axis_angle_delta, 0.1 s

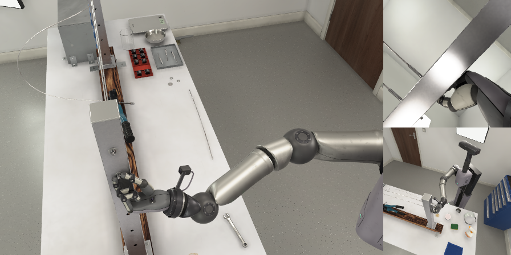R 597 318 1280, 46 19 87, 63 63 -47, 3, tips 12 29 104, 13 50 105, 6 38 53, -8 35 47. Camera 236 637 1890, 36 -61 -71, -86 -51 -1

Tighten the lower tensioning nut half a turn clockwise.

position: -0.4 0.3 0.1; rotation: -0.77 0.64 -0.06 0.5; gripper: 1.0; thumb: 0.0 -0.7 0.0; index: -0.1 0.8 0.0; middle: 0.0 0.0 0.1; ring: 0.0 -0.1 0.1
